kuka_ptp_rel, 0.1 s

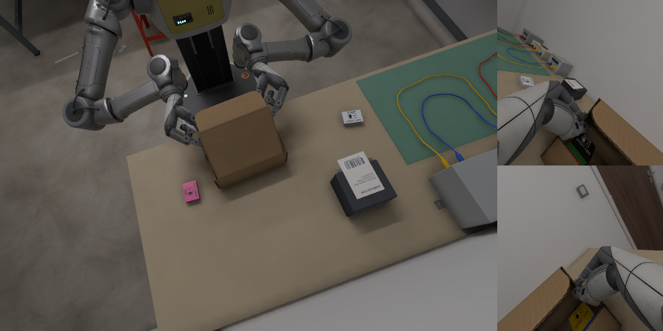R joints 53 47 -57 132 -4 -91 154, 654 -104 119, 74 59 -32, 63 -77 4, 0, tips 17 40 135, 17 61 136, 7 48 68, -11 46 60. L joints 54 41 -59 132 -7 -100 154, 642 88 115, 78 -53 -32, -57 -82 -4, 0, tips 17 -41 135, 17 -62 136, 7 -48 68, -11 -47 60. Torso joints 536. Base. Camera 1023 -35 765, -36 4 -93, 32 94 -9

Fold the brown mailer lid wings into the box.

R: PTP_REL {A1 -2.88, A2 -0.39, A3 1.23, A4 -0.39, A5 -2.53, A6 3.22, A7 -1.02}
R: GRIP(0.1)
L: PTP_REL {A1 -2.72, A2 -0.20, A3 0.62, A4 -0.55, A5 -3.23, A6 3.13, A7 -0.83}
